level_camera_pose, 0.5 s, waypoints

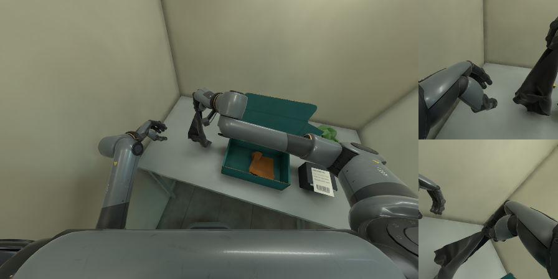R -48 408 454, -25 91 33, -55 -42 73, 0, tips 11 46 122, 23 46 124, 6 55 128, -12 43 118. L -213 512 402, 58 77 27, 26 14 -96, 36, tips 16 -21 124, 26 -73 125, 6 -73 124, -15 -73 121. Base. Head 0 54. Camera 684, 0 81 58, 100 0 0
R488602364475591533445458573000t500500500i500500500m500500500r500500500 L447628351558577527526514404036t500500500i500500500m500500500r500500500 B500500500 E500500

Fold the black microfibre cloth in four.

R488606364470591529436458564000t510532483i498483491m500481491 L449631350570565529533507406036t500500499
